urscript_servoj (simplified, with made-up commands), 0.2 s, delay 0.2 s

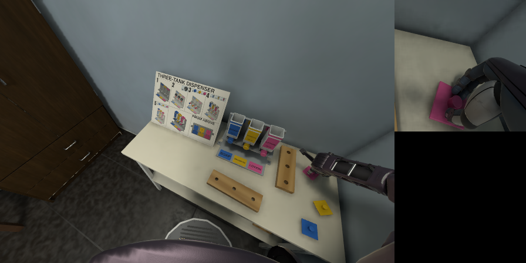R joints 71 63 -121 75 40 -47 118, 445 -505 25, 0 -1 -100, 41 -91 1, 21, tips 13 23 104, 20 56 105, 5 56 105, -8 34 55, -18 33 50. Torso joints 734. Base. Head 7 52. Camera 125 5 668, 61 7 -79, 12 -99 0
servoj([1.2359, 1.1034, -2.1127, 1.3051, 0.6990, -0.8257, 2.0664])
rq_move(190)
set_thumb([0.013, 0.023, 0.104])
set_index([0.020, 0.056, 0.105])
set_middle([0.005, 0.056, 0.105])
set_ring([-0.008, 0.034, 0.055])
set_little([-0.018, 0.033, 0.050])
set_torso([0.734])
set_base([0.000, 0.000, 0.0000])
set_head([0.1168, 0.9105])

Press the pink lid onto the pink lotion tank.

rq_move(226)
set_thumb([0.013, 0.027, 0.104])
set_index([0.020, 0.047, 0.106])
set_middle([0.005, 0.048, 0.105])
set_little([-0.018, 0.033, 0.051])
